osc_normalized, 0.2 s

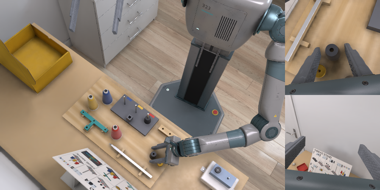R 518 -310 721, 89 36 -29, 33 -93 -13, 128. L 592 -14 33, 20 -55 -81, -94 -34 0, 58. Camera 969 92 1403, -42 -20 -89, -48 88 2

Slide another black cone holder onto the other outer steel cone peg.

[0.000, 0.000, 0.000, 0.000, 0.000, 0.000, -1.00, -0.001, -0.001, -0.004, 0.000, 0.000, 0.000, 0.10]
